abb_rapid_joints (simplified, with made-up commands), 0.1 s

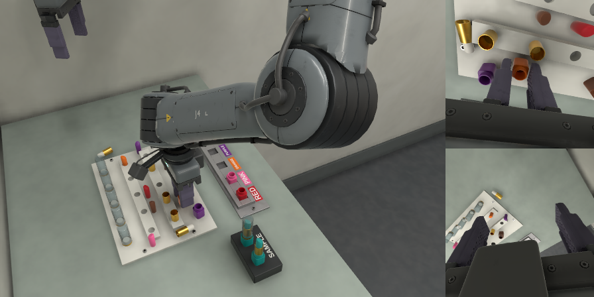R joints 28 -14 -26 69 2 -99 27, 534 22 264, 0 0 -100, 0 -100 0, 94. L joints -1 38 -44 90 -44 -52 -58, 260 243 33, 0 1 -100, 56 -83 0, 25. Torso joints 677. Base. Camera 108 760 668, 9 -72 -69, -99 -11 -1
T_ROB_R: MoveAbsJ [27.7,-14.1,-25.6,68.6,2.3,-99.4,26.7], v10, fine, tool0;
T_ROB_R: g_MoveTo 94.0;
T_ROB_L: MoveAbsJ [-1.2,38.2,-43.8,90.1,-44.0,-52.1,-57.6], v10, fine, tool0;
T_ROB_L: g_MoveTo 24.7;
Set_torso [676.9];
Set_base [0.0,0.0,0.0];

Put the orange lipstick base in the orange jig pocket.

T_ROB_L: MoveAbsJ [-1.1,38.1,-44.1,89.8,-43.6,-51.9,-58.0], v20, fine, tool0;
T_ROB_L: g_MoveTo 0.1;
